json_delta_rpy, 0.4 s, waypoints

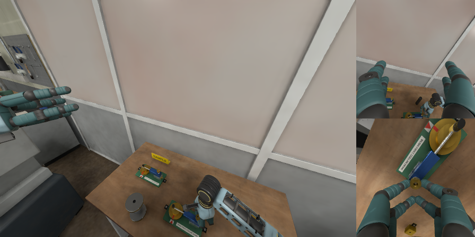R 376 -127 88, 0 1 -100, 99 14 0, 17, tips 19 -16 131, 19 17 131, -19 5 128, -19 -6 127. L 428 258 620, 74 -67 -7, -59 -70 41, 112, tips 19 66 131, 19 -66 131, -19 -66 131, -19 66 131. Base. Camera 143 -4 736, 86 -5 -50, -6 -100 0

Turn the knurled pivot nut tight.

{"right": {"position": {"x": -17.7, "y": 7.9, "z": 0.5}, "rotation": {"roll": -0.6, "pitch": 0.2, "yaw": -64.4}, "grip": 0.02, "thumb": {"thumb_x": 0.0, "thumb_y": 11.5, "thumb_z": -4.1}, "index": {"index_x": 0.0, "index_y": -18.8, "index_z": -7.5}, "middle": {"middle_x": 0.0, "middle_y": -8.0, "middle_z": -3.6}, "ring": {"ring_x": 0.0, "ring_y": 6.8, "ring_z": -3.6}}, "left": {"position": {"x": -0.3, "y": 0.1, "z": 0.0}, "rotation": {"roll": 0.1, "pitch": -0.1, "yaw": 0.0}}}
